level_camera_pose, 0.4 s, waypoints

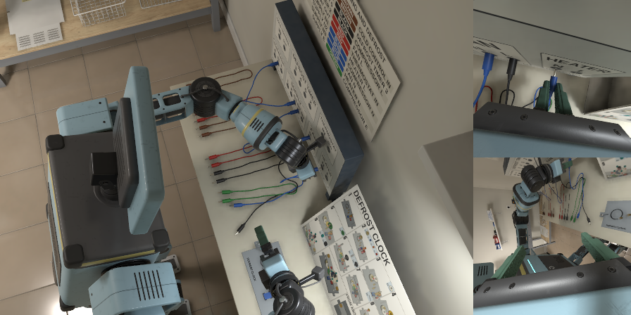R 55 1235 325, -23 55 81, 38 81 -45, 110. L 213 1502 652, 40 91 11, 29 -1 -96, 12. Base. Camera 1623, -2 91 42, 100 2 0
R514809331477555581538581455110 L553876413540591511529499404012 B500500500

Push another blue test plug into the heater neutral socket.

L554876413540591511529499404000
